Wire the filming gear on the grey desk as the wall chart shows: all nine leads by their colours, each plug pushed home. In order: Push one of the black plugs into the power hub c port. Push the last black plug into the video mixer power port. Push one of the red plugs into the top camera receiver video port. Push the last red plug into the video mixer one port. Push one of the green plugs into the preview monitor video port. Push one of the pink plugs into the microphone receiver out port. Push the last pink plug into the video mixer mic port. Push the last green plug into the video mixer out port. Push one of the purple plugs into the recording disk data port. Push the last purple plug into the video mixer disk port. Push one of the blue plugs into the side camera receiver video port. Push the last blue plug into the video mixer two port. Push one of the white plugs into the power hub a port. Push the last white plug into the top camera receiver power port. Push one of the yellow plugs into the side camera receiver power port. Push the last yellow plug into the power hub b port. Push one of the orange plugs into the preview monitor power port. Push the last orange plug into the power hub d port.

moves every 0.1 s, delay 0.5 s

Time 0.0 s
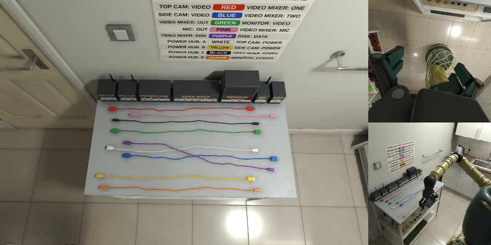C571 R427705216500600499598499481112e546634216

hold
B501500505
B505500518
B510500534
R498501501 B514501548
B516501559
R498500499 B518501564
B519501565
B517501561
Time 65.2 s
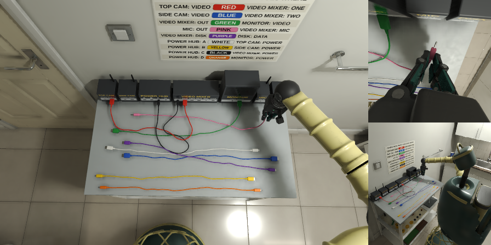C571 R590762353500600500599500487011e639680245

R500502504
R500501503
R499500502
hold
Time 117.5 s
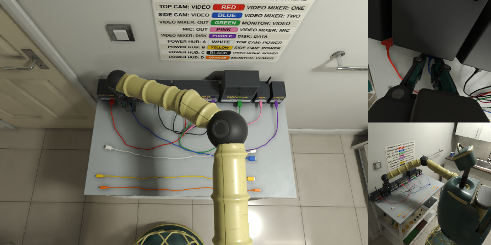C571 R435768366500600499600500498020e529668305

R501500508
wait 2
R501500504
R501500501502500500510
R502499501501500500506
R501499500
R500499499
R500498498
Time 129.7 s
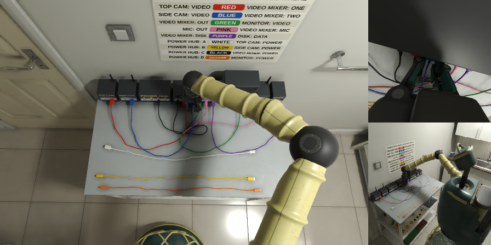C571 R507769366500600500600500499024e583658290

R487474482501496500500e503484493
R474475476500492499500e497485496
R460485474500487499500e485488503
R449494474500482500500e476494509
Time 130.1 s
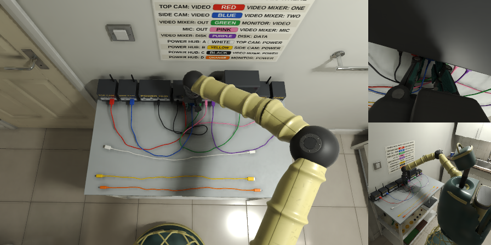C571 R507768366500600500600500499024e584657289

R445499473499478500500e472497511
R445500473499476500500e469499512
R444500473500475500500e469501512
R445500473500474500500e468502512
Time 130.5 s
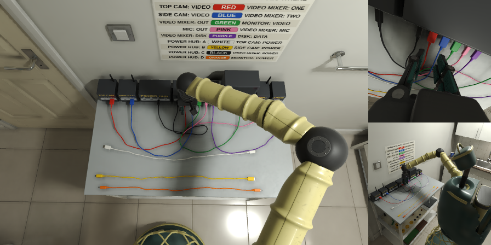C571 R497758356500600501599500511033e582650288

R445500473499473500500e466503512
R445500473499473500500e464503511
R445501474500473500500e463504510
R445500474500474501500e462505509
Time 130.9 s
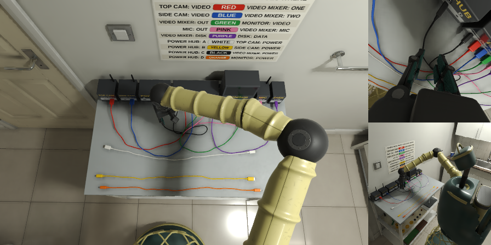C571 R472758344501600501589499545033e568649293

R446500473500476501500e460506508
R447500474500479500500e459507507
R451504476500482500500e460508506
R459509480500486501500e465510505
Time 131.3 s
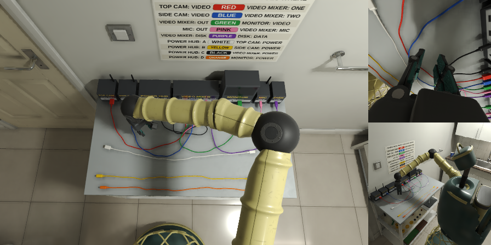C571 R445758331501600500559499581033e552651298

R471516486500491501500e474512504
R484522492500494500500e483514504
R494521497
R499515499
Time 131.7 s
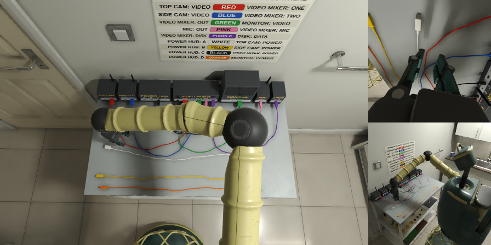C571 R425759321501600500534499594033e533654301

R500508499500500501500
hold
hold
hold
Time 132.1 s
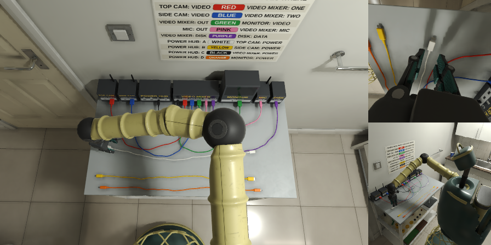C571 R416768317501600500524500597033e524659302

R500507499500500500491
R500514498
R499515499e498511503
R499512500
R500508499
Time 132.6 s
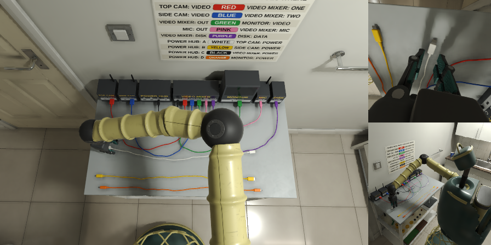C571 R416769316500600500524500597033e524660303

R500503499500500500475
hold
R500501500
hold
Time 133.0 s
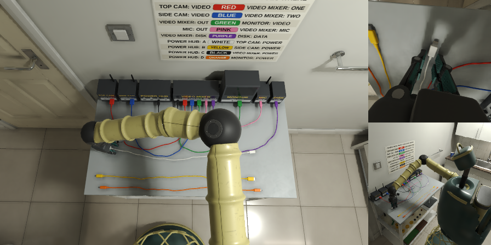C571 R416774316500600500524500597024e523664304

hold
hold
R500493500
R501483500500502500500
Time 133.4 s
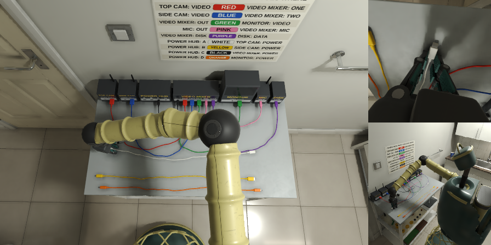C571 R416776316500600500524500597016e523664304

R502472501500512500500e506481495
R503466503500523500500e507478494
R508469509500531500500e509477493
R514477514500535500500e511479493
R518486517499536500500e512484494
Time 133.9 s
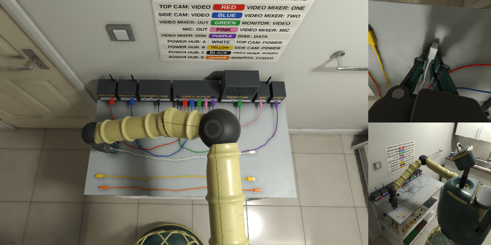C571 R416772316500600500525500597016e523661303

R519493519500536500500e511487495
R520498521500536500500e510490496
R521499523500536500500e510490496
R525500525500536500500e512491496
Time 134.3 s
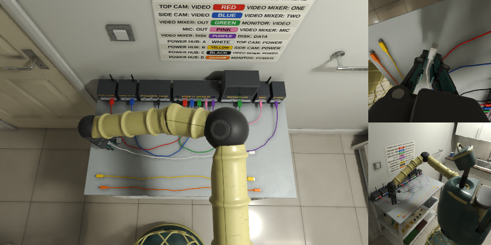C571 R420759320500600501564500577016e527651300

R529500528501533500500e515494497
R533499534501520500500
R536500537500507500500
R534506537e521513503
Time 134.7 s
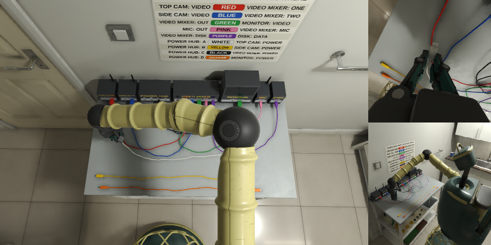C571 R429758329500600500595500531016e532647298

R527511533e515517505
R516516526
R506519519
R501517512
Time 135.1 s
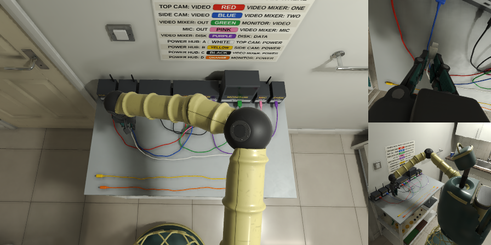C571 R445758346500600500600500499016e540646297

R500513509
R500508507
R499505505
R499502504
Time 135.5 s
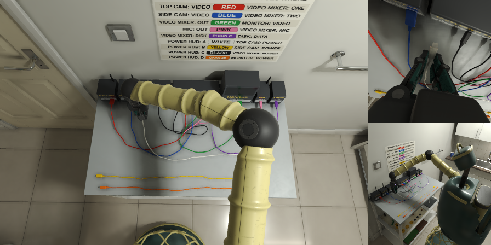C571 R451764356500600500600500499016e544654300

R500501503
R500500502
Re502504501
hold
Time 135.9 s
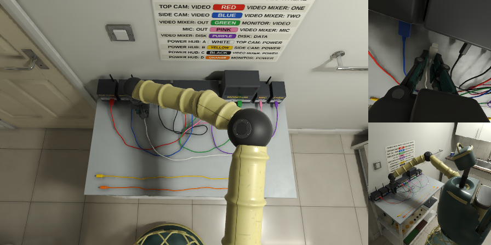C571 R451769359500600500600500499016e542657301

hold
hold
R499500502
R498500506
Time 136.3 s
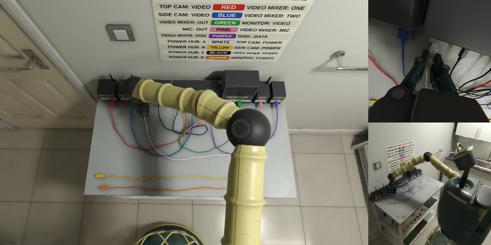C571 R451769360500600500600500499016e542658301

R498500509
R499500510
R499500510
R500500511
R500500511
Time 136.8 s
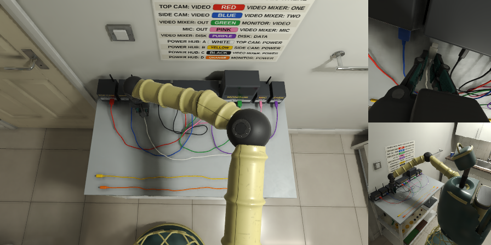C571 R451769361500600500600500499016e541659302

hold
hold
hold
R500500506
